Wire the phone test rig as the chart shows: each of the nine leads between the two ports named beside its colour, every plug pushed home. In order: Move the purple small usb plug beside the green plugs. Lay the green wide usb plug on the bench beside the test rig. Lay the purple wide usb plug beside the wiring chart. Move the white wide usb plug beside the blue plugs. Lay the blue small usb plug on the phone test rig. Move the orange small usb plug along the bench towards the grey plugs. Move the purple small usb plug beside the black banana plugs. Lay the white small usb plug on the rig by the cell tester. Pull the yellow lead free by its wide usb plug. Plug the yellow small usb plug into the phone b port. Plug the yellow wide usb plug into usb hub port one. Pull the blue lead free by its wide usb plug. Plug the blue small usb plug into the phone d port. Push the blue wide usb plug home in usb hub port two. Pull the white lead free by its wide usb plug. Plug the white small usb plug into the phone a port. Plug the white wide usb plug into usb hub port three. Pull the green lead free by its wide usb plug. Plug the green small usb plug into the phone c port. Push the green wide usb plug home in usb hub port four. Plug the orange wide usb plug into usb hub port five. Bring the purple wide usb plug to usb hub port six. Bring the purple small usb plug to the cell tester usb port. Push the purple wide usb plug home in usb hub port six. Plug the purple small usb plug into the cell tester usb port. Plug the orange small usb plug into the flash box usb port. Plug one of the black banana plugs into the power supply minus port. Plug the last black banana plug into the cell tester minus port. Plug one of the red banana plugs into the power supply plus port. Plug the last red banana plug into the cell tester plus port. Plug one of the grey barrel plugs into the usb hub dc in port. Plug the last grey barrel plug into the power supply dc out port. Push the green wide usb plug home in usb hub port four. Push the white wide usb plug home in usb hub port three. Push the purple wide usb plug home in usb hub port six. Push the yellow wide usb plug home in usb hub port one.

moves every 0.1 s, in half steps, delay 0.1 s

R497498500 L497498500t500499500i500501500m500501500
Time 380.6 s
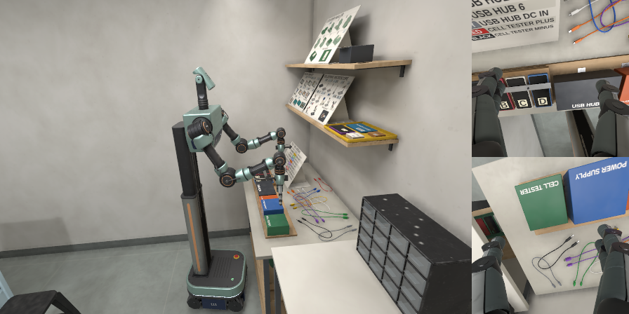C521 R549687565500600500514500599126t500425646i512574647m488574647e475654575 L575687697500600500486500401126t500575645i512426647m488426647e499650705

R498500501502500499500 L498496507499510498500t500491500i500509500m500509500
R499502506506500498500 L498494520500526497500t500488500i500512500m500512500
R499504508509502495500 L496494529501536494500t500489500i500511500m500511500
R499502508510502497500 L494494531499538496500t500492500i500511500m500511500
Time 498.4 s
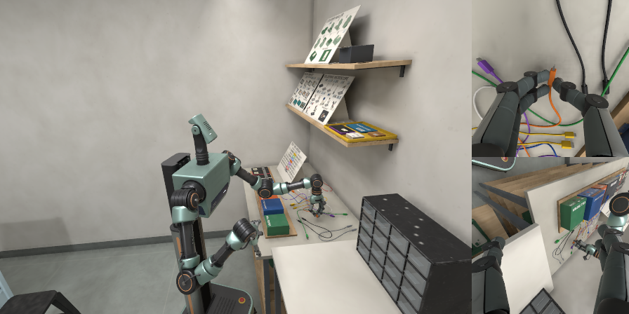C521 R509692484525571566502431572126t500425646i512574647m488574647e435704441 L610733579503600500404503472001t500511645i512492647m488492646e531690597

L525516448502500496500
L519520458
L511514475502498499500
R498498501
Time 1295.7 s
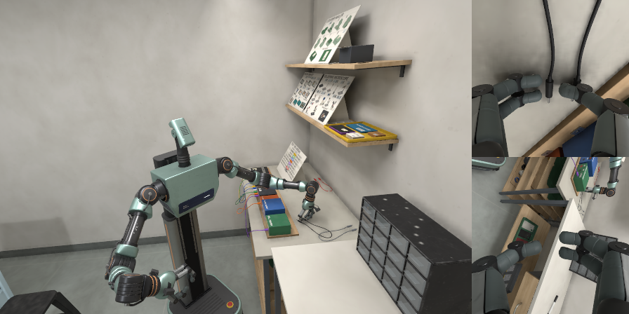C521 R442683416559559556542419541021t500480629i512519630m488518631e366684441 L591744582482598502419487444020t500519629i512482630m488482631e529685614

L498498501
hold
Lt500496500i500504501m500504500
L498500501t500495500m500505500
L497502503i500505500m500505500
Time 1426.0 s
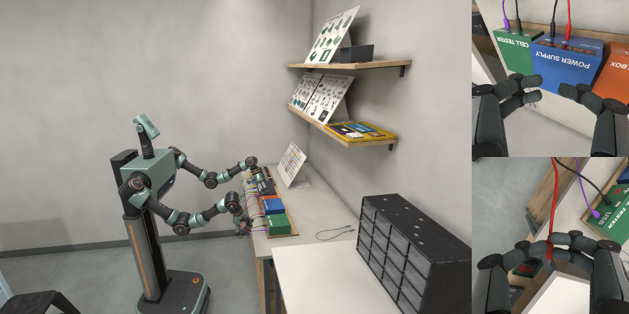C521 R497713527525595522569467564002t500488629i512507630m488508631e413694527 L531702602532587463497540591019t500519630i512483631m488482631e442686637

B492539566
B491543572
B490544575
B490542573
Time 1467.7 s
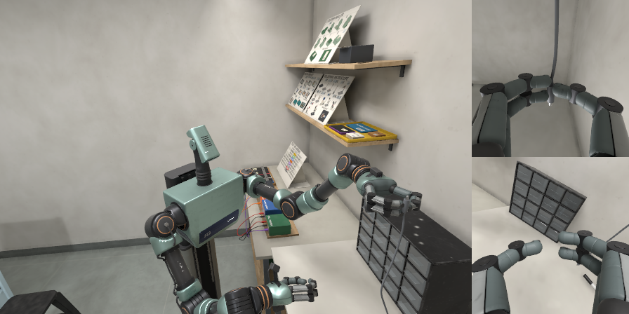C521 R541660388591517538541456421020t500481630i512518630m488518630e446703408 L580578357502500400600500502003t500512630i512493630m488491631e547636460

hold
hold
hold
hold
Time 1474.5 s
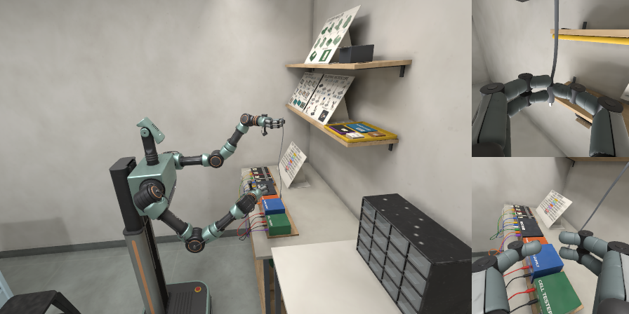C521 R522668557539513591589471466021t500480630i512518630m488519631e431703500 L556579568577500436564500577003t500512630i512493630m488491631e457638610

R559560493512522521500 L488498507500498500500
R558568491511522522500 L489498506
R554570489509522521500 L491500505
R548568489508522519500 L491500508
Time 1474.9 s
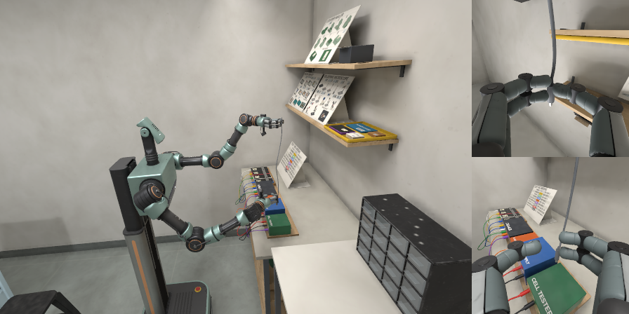C521 R535681556550512586587490451022t500480630i512519630m488519631e432702501 L554579570577500437563500577003t500512630i512493630m488491631e457639610

R528544493505514512500
R507514496501506504500
hold
hold
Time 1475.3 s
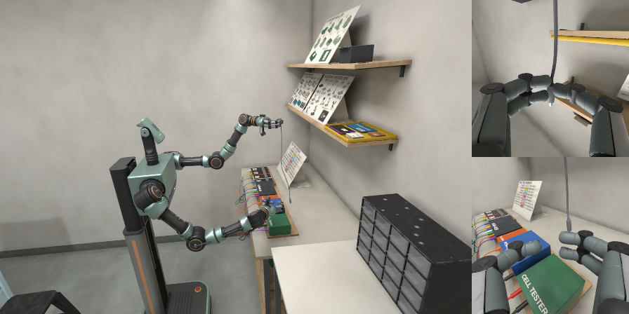C521 R543691554557514581582500442022t500480630i512519630m488519631e432702502 L554579571577500437563500577003t500512630i512493630m488491631e457640611

R497498500500500500500
R498498501
hold
hold
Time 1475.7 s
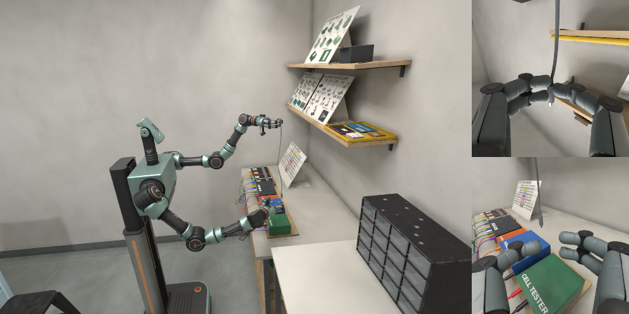C521 R542691554557514581582500442022t500480630i512519630m488519631e432702502 L554579571577500437563500577003t500512630i512493630m488491631e457640611

hold
hold
hold
hold
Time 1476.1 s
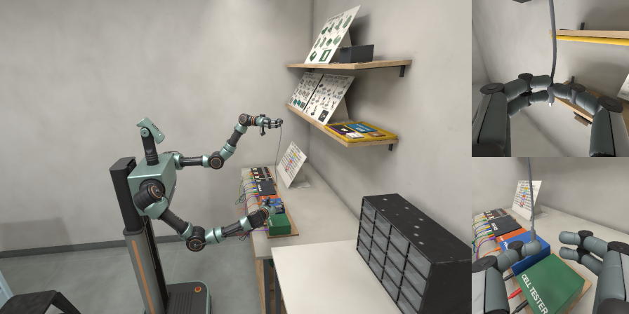C521 R542691554557514581582500442022t500480630i512519630m488519631e432702502 L554579571577500437563500577003t500512630i512493630m488491631e457640611

hold
hold
hold
hold
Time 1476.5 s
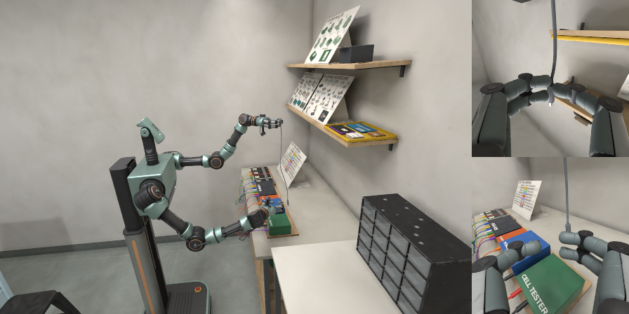C521 R542691554557514581582500442022t500480630i512519630m488519631e432702502 L554579571577500437563500577003t500512630i512493630m488491631e457640611

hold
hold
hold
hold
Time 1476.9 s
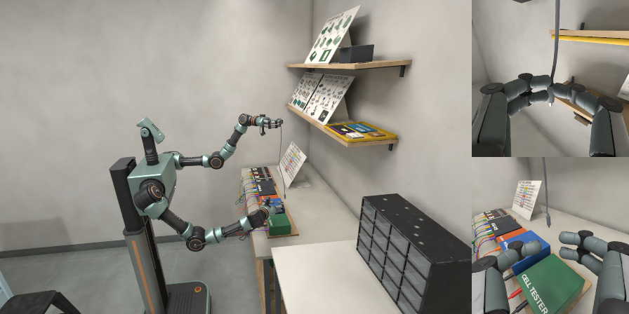C521 R542691554557514581582500442022t500480630i512519630m488519631e432702502 L554579571577500437563500577003t500512630i512493630m488491631e457640611

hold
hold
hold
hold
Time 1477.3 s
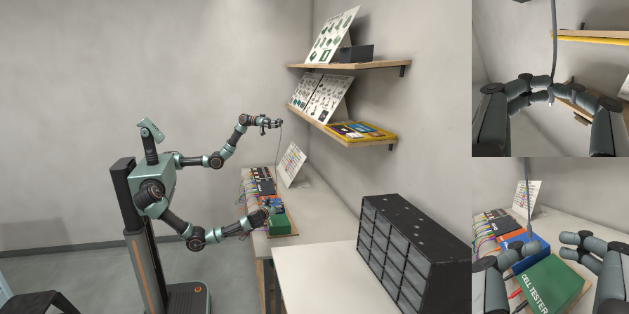C521 R542691554557514581582500442022t500480630i512519630m488519631e432702502 L554579571577500437563500577003t500512630i512493630m488491631e457640611

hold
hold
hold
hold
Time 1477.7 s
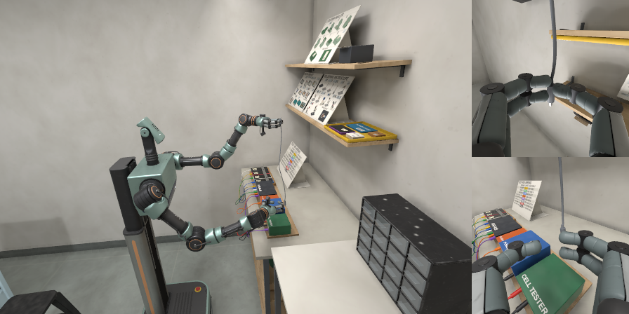C521 R542691554557514581582500442022t500480630i512519630m488519631e432702502 L554579571577500437563500577003t500512630i512493630m488491631e457640611

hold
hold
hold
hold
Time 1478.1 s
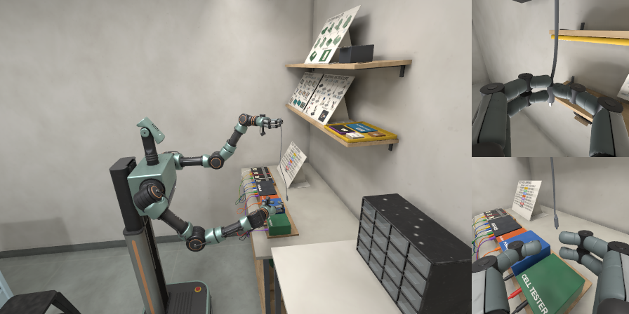C521 R542691554557514581582500442022t500480630i512519630m488519631e432702502 L554579571577500437563500577003t500512630i512493630m488491631e457640611

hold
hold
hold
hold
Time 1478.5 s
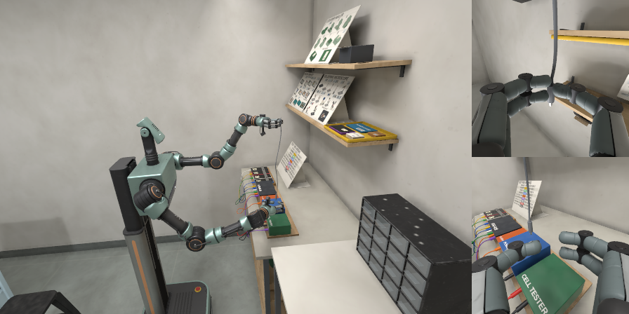C521 R542691554557514581582500442022t500480630i512519630m488519631e432702502 L554579571577500437563500577003t500512630i512493630m488491631e457640611

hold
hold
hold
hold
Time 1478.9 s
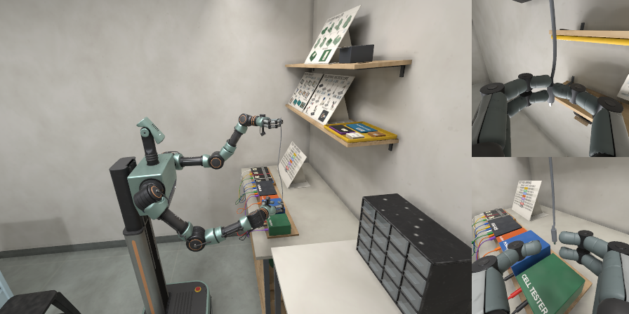C521 R542691554557514581582500442022t500480630i512519630m488519631e432702502 L554579571577500437563500577003t500512630i512493630m488491631e457640611

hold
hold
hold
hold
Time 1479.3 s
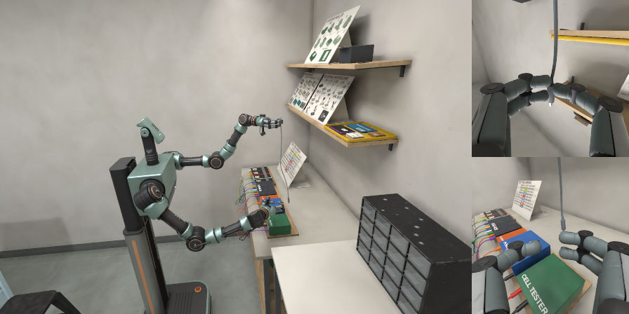C521 R542691554557514581582500442022t500480630i512519630m488519631e432702502 L554579571577500437563500577003t500512630i512493630m488491631e457640611

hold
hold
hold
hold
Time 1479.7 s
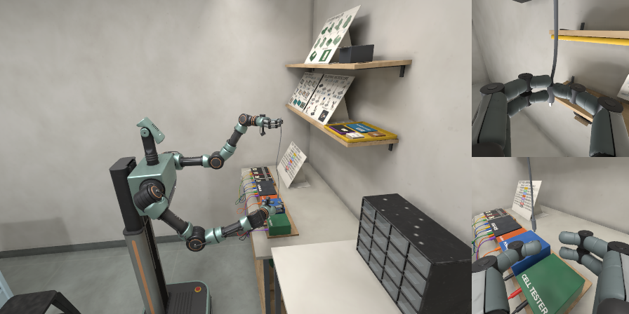C521 R542691554557514581582500442022t500480630i512519630m488519631e432702502 L554579571577500437563500577003t500512630i512493630m488491631e457640611

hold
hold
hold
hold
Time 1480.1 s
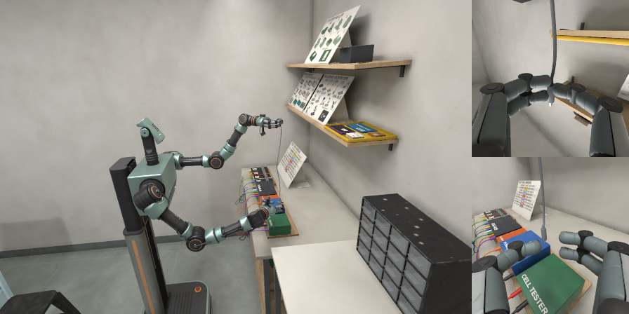C521 R542691554557514581582500442022t500480630i512519630m488519631e432702502 L554579571577500437563500577003t500512630i512493630m488491631e457640611

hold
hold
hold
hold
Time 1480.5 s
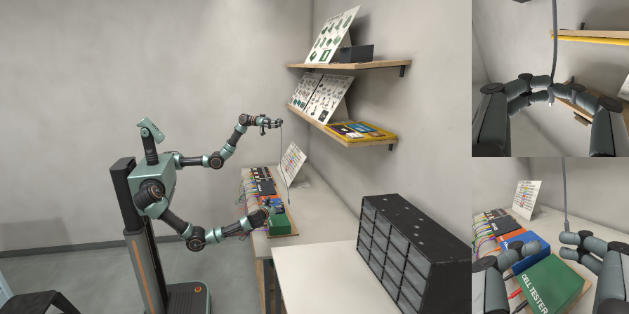C521 R542691554557514581582500442022t500480630i512519630m488519631e432702502 L554579571577500437563500577003t500512630i512493630m488491631e457640611

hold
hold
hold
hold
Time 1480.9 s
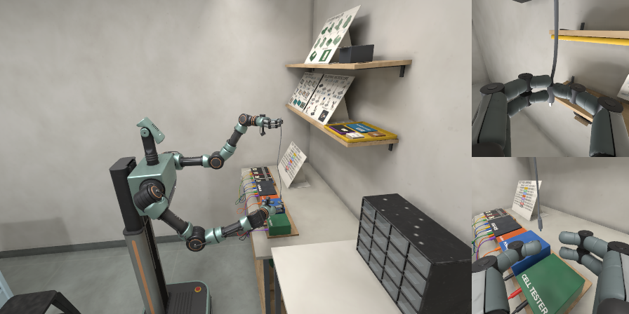C521 R542691554557514581582500442022t500480630i512519630m488519631e432702502 L554579571577500437563500577003t500512630i512493630m488491631e457640611

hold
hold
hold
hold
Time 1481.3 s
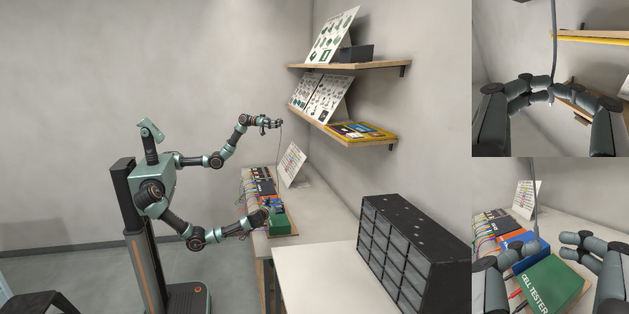C521 R542691554557514581582500442022t500480630i512519630m488519631e432702502 L554579571577500437563500577003t500512630i512493630m488491631e457640611

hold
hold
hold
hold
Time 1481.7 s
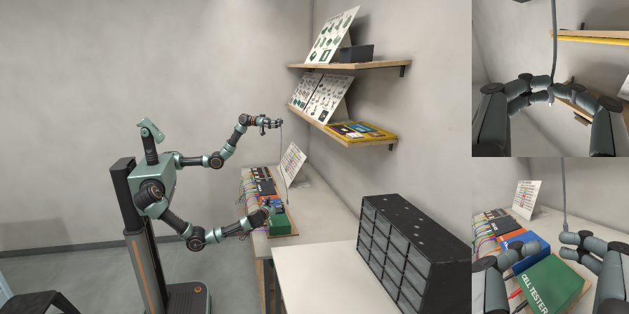C521 R542691554557514581582500442022t500480630i512519630m488519631e432702502 L554579571577500437563500577003t500512630i512493630m488491631e457640611

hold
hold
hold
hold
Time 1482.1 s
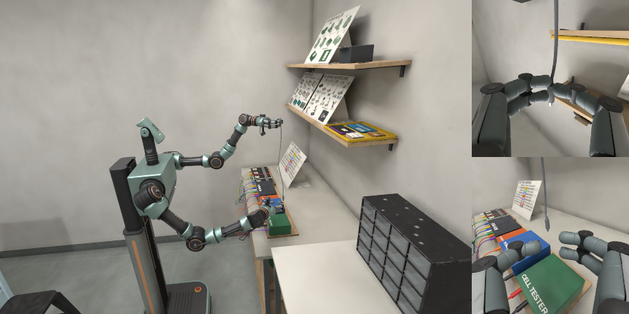C521 R542691554557514581582500442022t500480630i512519630m488519631e432702502 L554579571577500437563500577003t500512630i512493630m488491631e457640611

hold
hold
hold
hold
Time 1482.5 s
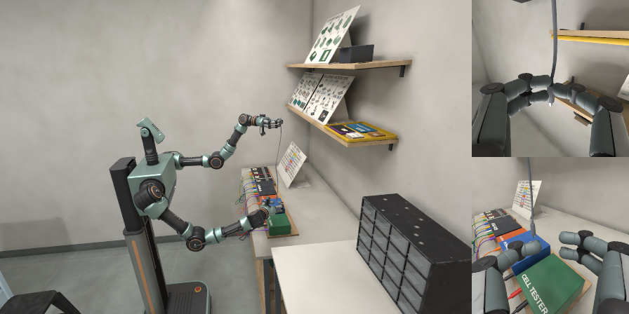C521 R542691554557514581582500442022t500480630i512519630m488519631e432702502 L554579571577500437563500577003t500512630i512493630m488491631e457640611

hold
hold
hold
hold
